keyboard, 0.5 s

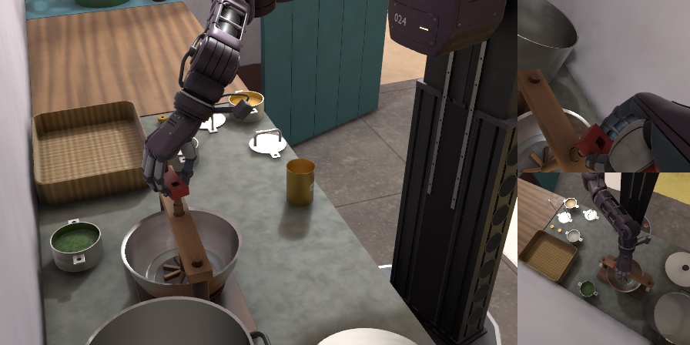R -140 559 818, -1 100 1, -77 0 -64, 23, tips 12 22 104, 15 58 105, 2 57 105, -11 56 102, -23 55 92. Base. Camera 782, -1 55 84, 100 1 0

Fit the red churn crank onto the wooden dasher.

> d1 f14 e1 x15 thumb -2 0 0 index -1 1 1
